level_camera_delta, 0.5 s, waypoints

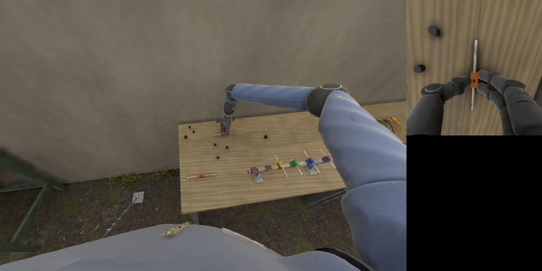R 168 803 701, 0 100 0, -18 0 98, 12, tips 0 -18 176, 15 16 178, -15 17 178. Base. Camera 834, 0 77 64, 100 0 0

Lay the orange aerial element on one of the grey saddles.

R553451419500462500488t500508497i500493498m500494498 B500500500
